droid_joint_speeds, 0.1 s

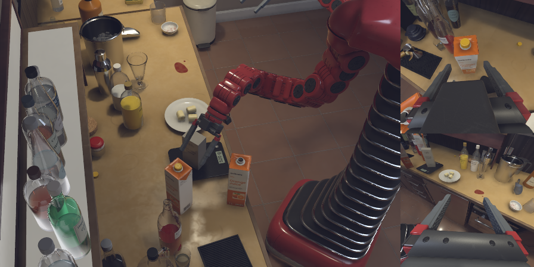R joints 78 18 -33 11 33 -37 104, 647 -195 277, 30 84 -46, 94 -33 1, 80. L joints 46 10 -26 31 -72 -30 -5, 425 608 231, 13 70 -70, 98 -19 0, 80. Torso joints 820. Camera -144 1464 1522, 35 -56 -75, -85 -53 0

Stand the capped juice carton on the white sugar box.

[0.00, 0.00, 0.00, 0.00, 0.00, 0.00, 0.00, 0.00, 0.37, -0.03, -0.03, -0.11, 0.23, 0.08, 0.16, 0.00, 0.000]
